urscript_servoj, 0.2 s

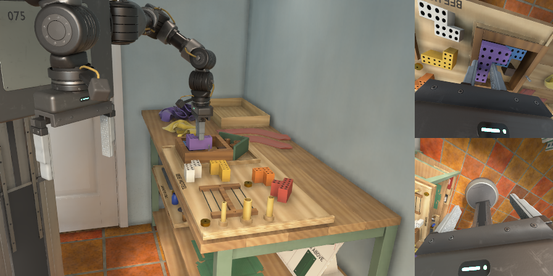R joints 113 18 -98 135 -74 15 -152, 367 -122 347, 0 0 -100, 0 -100 0, 110. L joints 88 122 -120 113 -59 -11 -53, 90 633 130, 1 0 -100, -76 65 0, 28. Torso joints 840. Base. Camera 858 -491 593, -52 79 -33, 83 56 3
servoj([1.9716, 0.3221, -1.7104, 2.3643, -1.2898, 0.2589, -2.6601]) # right
rq_move(0) # right
servoj([1.5339, 2.1290, -2.1007, 1.9706, -1.0332, -0.1935, -0.9224]) # left
rq_move(190) # left
set_torso([0.840])
set_base([0.000, 0.000, 0.0000])

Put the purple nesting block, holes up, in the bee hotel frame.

servoj([1.5358, 2.1292, -2.1082, 1.9667, -1.0274, -0.1943, -0.9267]) # left
rq_move(254) # left
set_base([0.000, 0.000, -0.0003])
